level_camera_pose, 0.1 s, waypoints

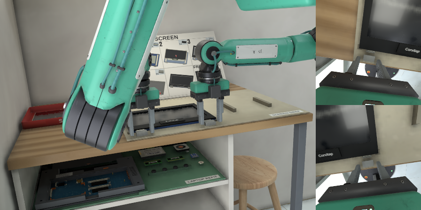R 144 316 954, 0 100 -1, 97 0 26, 50. L -69 317 898, 0 100 -1, 97 0 25, 50. Base. Camera 342, -2 26 96, 100 7 0
R536579489500600499597500526050 L483579475500600499597500525050 B500500500

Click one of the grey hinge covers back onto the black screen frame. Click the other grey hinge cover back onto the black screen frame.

R536580489500600500597500524050 L483580475500600501597500525050
